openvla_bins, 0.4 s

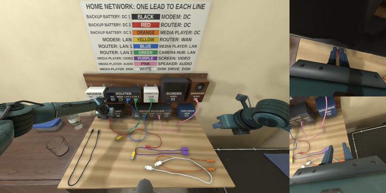R 343 135 463, 0 43 90, 100 0 0, 30. L -253 151 736, -1 52 86, 100 -1 2, 10. Base. Head 0 34. Camera 589, 0 -83 -56

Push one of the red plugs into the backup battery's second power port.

128 128 128 128 128 128 69 128 135 117 129 128 129 0 128 128 128 128 128
